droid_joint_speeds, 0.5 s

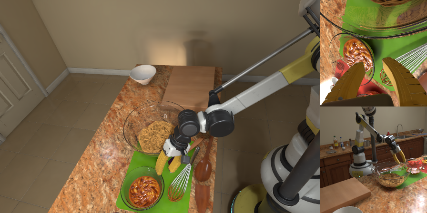R joints -61 18 127 10 66 67, 284 546 110, 6 44 -90, -12 -89 -44, 40. Torso joints 108. Camera -96 683 858, 66 -29 -69, -50 -86 -12

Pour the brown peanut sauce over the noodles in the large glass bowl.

[-0.03, 0.22, 0.20, 0.00, -0.04, 0.03, 0.64, 0.000]
